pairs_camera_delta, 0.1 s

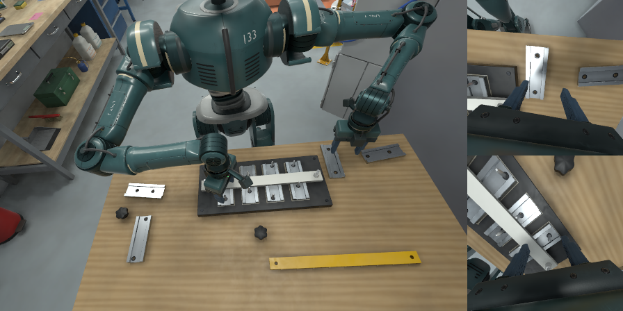R -24 104 678, 10 56 82, -38 78 -49, 64. L 370 -19 730, 10 56 82, 99 5 -15, 64. Base. Camera 1601, -9 -56 -82

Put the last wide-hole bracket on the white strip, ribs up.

R: position x=-50 y=+23 z=-5 rotation rx=+1.6 ry=+6.2 rz=+10.2 | L: position x=-18 y=+5 z=+14 rotation rx=-0.7 ry=-3.9 rz=-5.8 | base forward=+0 left=+0 turn_left=+0.0
